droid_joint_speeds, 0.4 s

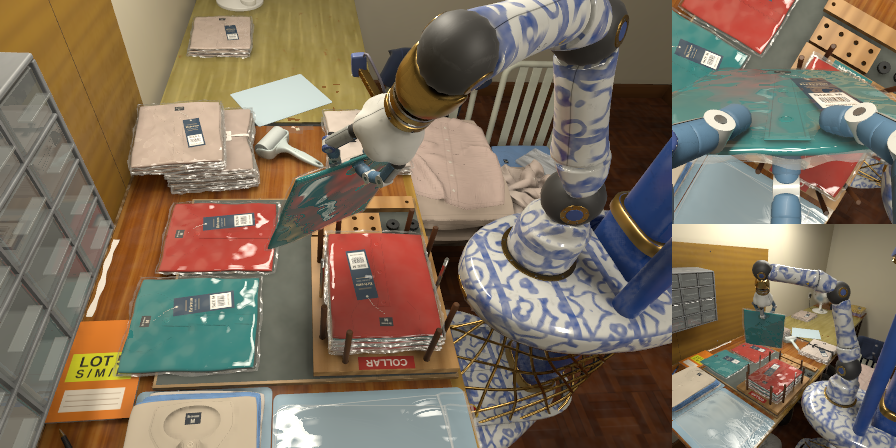R joints 23 18 63 76 136 -98 37, 499 68 436, 23 -41 -88, -97 -1 -25, 31, tips 0 -32 147, 27 18 146, -4 4 142. Torso joints 500. Base. Camera 609 549 856, -12 -66 -74, -99 11 5

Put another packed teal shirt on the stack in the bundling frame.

[0.00, -0.26, -0.19, 0.18, 0.44, -0.38, 1.02, 0.89, 0.000, 0.000, 0.000, 0.000, 0.000, 0.000, 0.000, 0.000, 0.000, 0.000, 0.000, 0.000, 0.000]
